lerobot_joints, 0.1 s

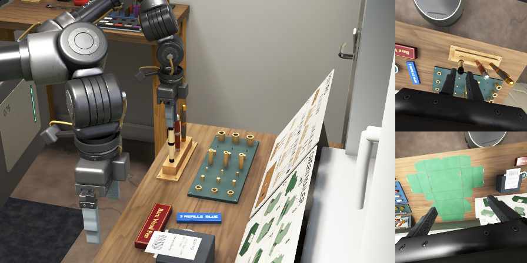R joints -20 146 30 92 -84 51 121, 458 -425 383, 0 0 -100, 0 100 0, 110. L joints 127 40 -118 125 -71 21 164, 440 277 172, 0 -1 -100, 12 99 -1, 23. Torso joints 672. Base. Camera 726 -1231 1022, -12 86 -50, 99 14 1
{"right_j1.pos": -20.4, "right_j2.pos": 146.4, "right_j3.pos": 30.0, "right_j4.pos": 91.8, "right_j5.pos": -83.8, "right_j6.pos": 51.0, "right_j7.pos": 120.7, "right_grip.pos": 100, "left_j1.pos": 127.0, "left_j2.pos": 40.2, "left_j3.pos": -118.4, "left_j4.pos": 124.7, "left_j5.pos": -71.4, "left_j6.pos": 21.0, "left_j7.pos": 164.1, "left_grip.pos": 21, "t1.pos": 671.9, "forward.pos": 0.0, "left.pos": 0.0, "turn_left.pos": 0.0}

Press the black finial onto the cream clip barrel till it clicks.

{"right_j1.pos": -20.4, "right_j2.pos": 146.4, "right_j3.pos": 30.0, "right_j4.pos": 91.8, "right_j5.pos": -83.8, "right_j6.pos": 51.0, "right_j7.pos": 120.7, "right_grip.pos": 100, "left_j1.pos": 128.2, "left_j2.pos": 39.9, "left_j3.pos": -119.7, "left_j4.pos": 124.8, "left_j5.pos": -70.4, "left_j6.pos": 21.5, "left_j7.pos": 164.1, "left_grip.pos": 21, "t1.pos": 671.9, "forward.pos": -0.1, "left.pos": 0.0, "turn_left.pos": 0.0}
